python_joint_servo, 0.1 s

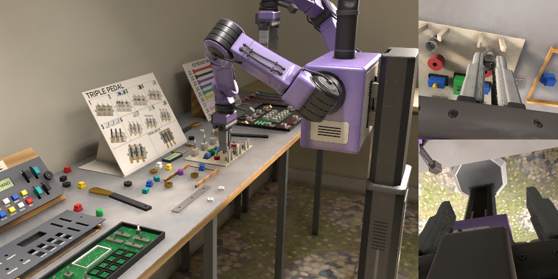R joints 141 44 86 110 87 134 -158, 334 -131 386, 0 0 -100, 0 -100 0, 94. L joints 124 10 49 105 -42 -63 88, 431 18 56, 0 0 -100, 2 100 0, 15. Torso joints 689. Base. Camera -233 1546 597, 41 -86 -30, -90 -43 0
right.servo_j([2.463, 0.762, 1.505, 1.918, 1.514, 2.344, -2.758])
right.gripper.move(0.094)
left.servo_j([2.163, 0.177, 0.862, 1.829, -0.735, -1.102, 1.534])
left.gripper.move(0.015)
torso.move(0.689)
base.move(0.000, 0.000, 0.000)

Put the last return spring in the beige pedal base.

left.servo_j([2.153, 0.170, 0.854, 1.827, -0.748, -1.086, 1.533])
left.gripper.move(0.010)
